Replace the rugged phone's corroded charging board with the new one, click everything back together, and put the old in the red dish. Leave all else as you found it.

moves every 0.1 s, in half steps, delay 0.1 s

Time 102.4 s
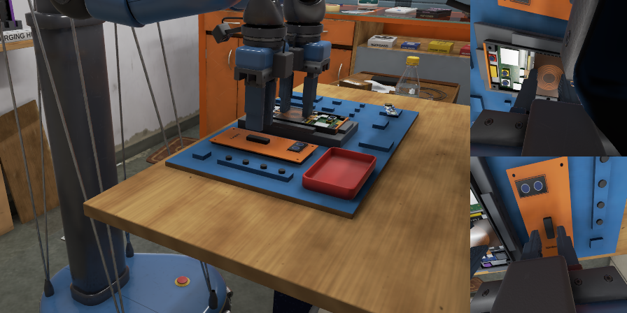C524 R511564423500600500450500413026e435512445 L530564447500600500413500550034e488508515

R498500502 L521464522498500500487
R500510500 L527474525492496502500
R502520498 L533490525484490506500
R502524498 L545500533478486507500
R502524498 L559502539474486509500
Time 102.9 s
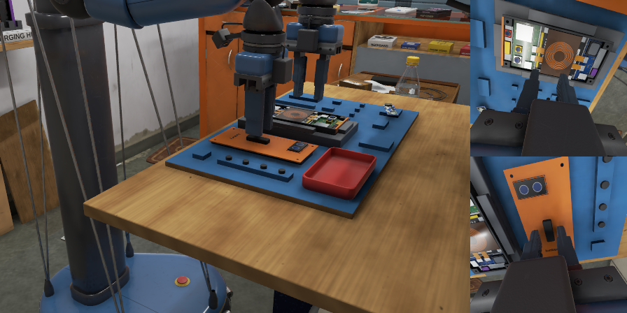C524 R511567423500600500450500413026e435512445 L538559454497599489410502544021e489510521

R500518500 L563504545472484509500
R500510500500500498474 L563502547472484509500
L561502547472484509500
R498502500500500500500 L561502545472484509500
L563500543474484509500
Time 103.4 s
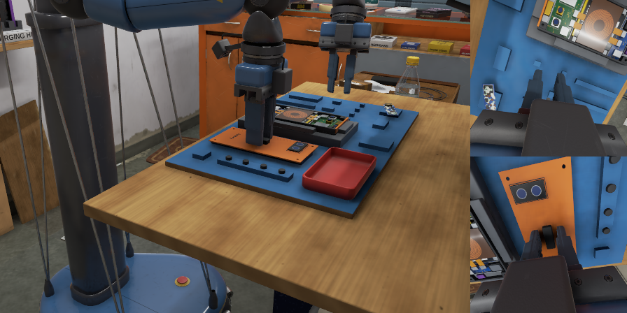C524 R511570423500600500450500413014e434512445 L556560467491592461404503529021e493510530

R500500500 L561500539474486509500
L555502533474486507500
L553504527478486507500
L565512523488492504500
L576518522
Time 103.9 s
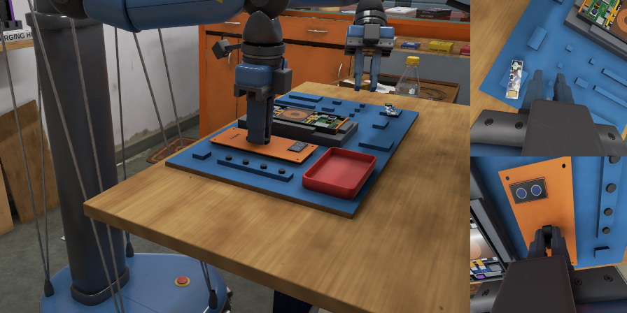C524 R511570423500600500450500413013e434512445 L573561475490581442402500518021e503508533

L566518513
L548514507
L524506503
hold
hold
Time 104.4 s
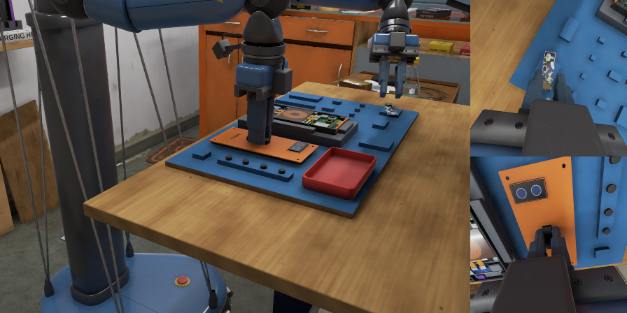C524 R512570423500600500450500413013e434512445 L584564477490581442402500518021e514502531

hold
R500490500
R500478502
R502462504
R506454510
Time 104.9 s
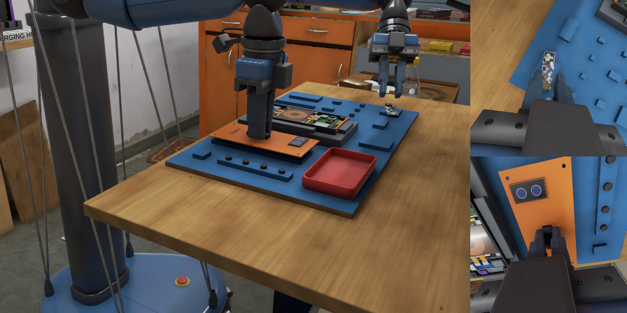C524 R512565423500600500450500413013e434512445 L584564477490581442402500517021e514503531

R523462533
R541478555
R548490567
R552496569
R550500567
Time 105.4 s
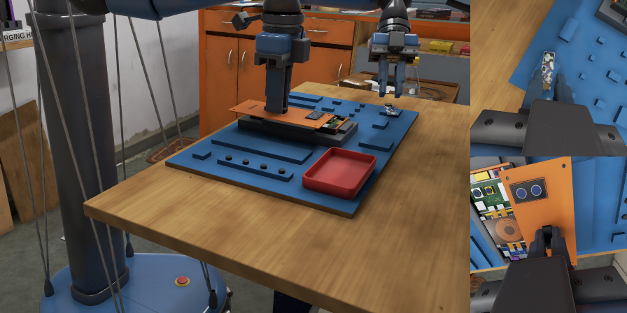C524 R522560437500600500450499413013e443510447 L584564477490581442402500517021e514503531

R543500561
R527508543
R513514522
R506510508
hold
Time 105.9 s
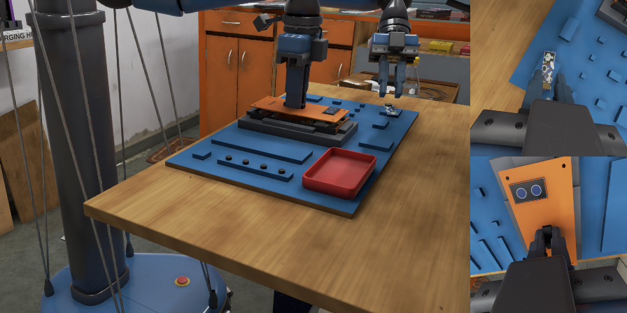C524 R529562447500600500450500413013e450508449 L584564477490581442402500517021e514503531

hold
hold
R498506500
R498512500500498500500
R500510500
R500508500
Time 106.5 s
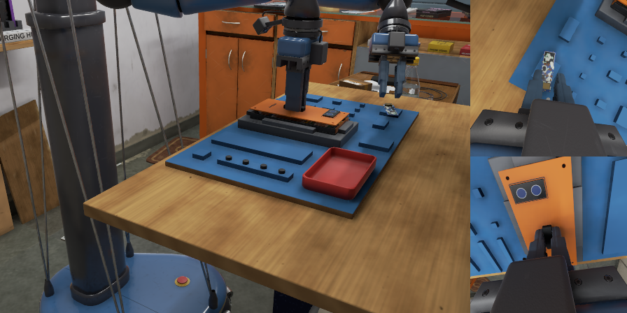C524 R529564447500600500451500413013e449508449 L584564477490581442402500517021e514503531

R500508500
R498512500
R498518500
R498522500
hold
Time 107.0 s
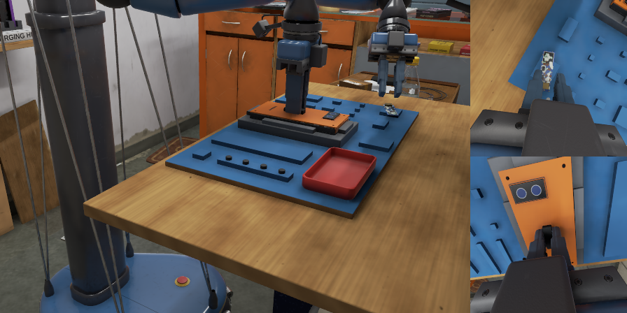C524 R529564447501600500451500413013e450508449 L583564477490581442402501517021e514502531

hold
R500510500
R498502500500500502511
R498500500
hold
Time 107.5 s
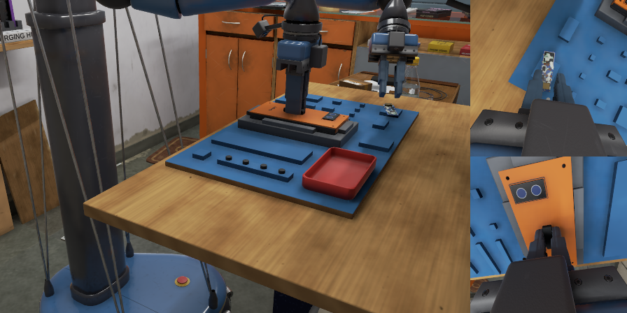C524 R529565447500600500451500413013e449508449 L584564477490581442402500517021e514503531

hold
hold
hold
R500498500
R500492500
